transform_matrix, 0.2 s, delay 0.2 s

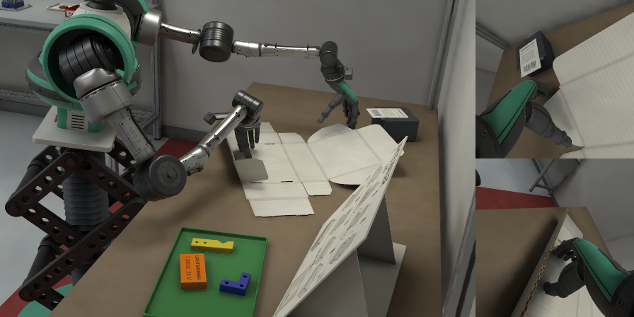R 417 49 17, 19 3 -98, -11 99 1, 63, tips 13 11 124, 20 89 124, 4 89 125, -12 90 121, -28 92 108. L 705 186 64, -26 -8 -96, -92 -30 27, 96, tips 15 13 123, 21 -105 124, 4 -106 125, -12 -107 122, -28 -103 103. Base. Camera 294 -1463 748, 6 90 -44, 100 -5 4
right matrix: -0.976 -0.111 0.187 0.417 -0.107 0.994 0.028 0.049 -0.189 0.007 -0.982 0.017; gripper: 0.063; thumb: 0.013 0.011 0.124; index: 0.020 0.089 0.124; middle: 0.004 0.089 0.125; ring: -0.012 0.090 0.121; little: -0.028 0.092 0.108
left matrix: 0.309 -0.915 -0.258 0.705 -0.951 -0.300 -0.075 0.186 -0.009 0.269 -0.963 0.064; gripper: 0.096; thumb: 0.015 0.013 0.123; index: 0.021 -0.105 0.124; middle: 0.004 -0.106 0.125; ring: -0.012 -0.107 0.122; little: -0.028 -0.103 0.103
base: 0.000 0.000 0.000

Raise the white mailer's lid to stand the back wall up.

right matrix: -0.978 -0.106 0.181 0.419 -0.108 0.994 -0.001 0.045 -0.180 -0.021 -0.983 0.000; gripper: 0.069; thumb: 0.015 0.005 0.124; index: 0.021 0.090 0.125; ring: -0.012 0.091 0.122
left matrix: 0.309 -0.915 -0.259 0.699 -0.951 -0.300 -0.076 0.184 -0.008 0.270 -0.963 0.030; thumb: 0.015 0.012 0.123; index: 0.021 -0.106 0.124; ring: -0.012 -0.107 0.121; little: -0.028 -0.105 0.103
